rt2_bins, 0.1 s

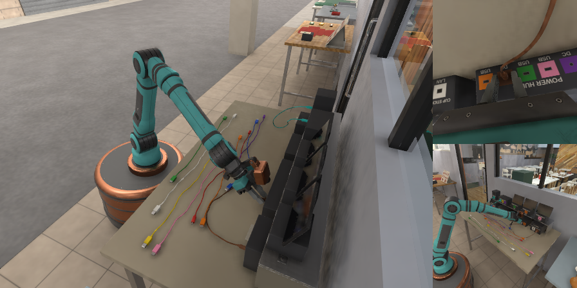R 808 -500 46, 72 -16 -68, 22 98 0, 27. Camera 773 -1183 783, -17 79 -60, 98 22 1

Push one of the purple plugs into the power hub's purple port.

0 124 129 131 128 128 126 191
